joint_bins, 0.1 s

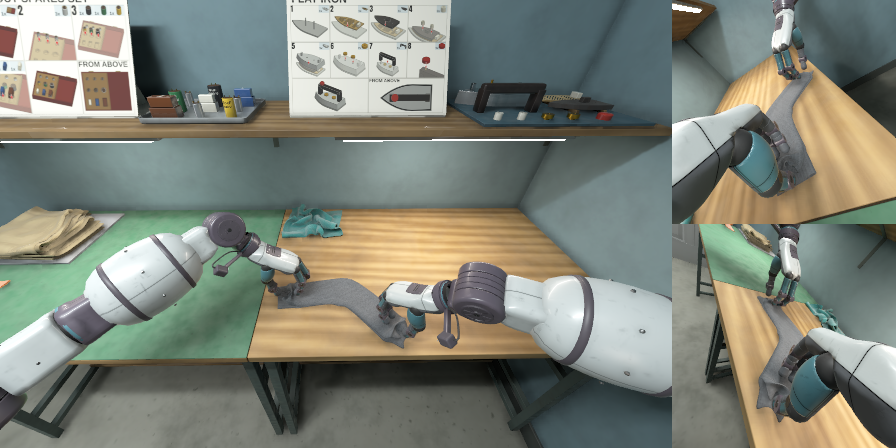R joints 79 64 -74 127 51 -49 23, 580 -155 818, 2 1 -100, 72 70 3, 34, tips 21 31 153, 30 85 154, 6 85 154. L joints 71 45 -50 99 86 -68 -44, 688 140 817, 1 -3 -100, -15 99 -3, 34, tips 21 -31 153, 30 -85 155, 6 -86 155. Torso joints 434. Base. Head 0 37. Camera 224 0 1402, 80 0 -60, 0 -100 0

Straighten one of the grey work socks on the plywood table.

128 129 128 128 128 128 128 114 128 125 128 128 131 128 128 131 128 128 128 128 128 128 128 128 96 128 128 128 128 128 128 128 128 128 128 128 128 128 128 128
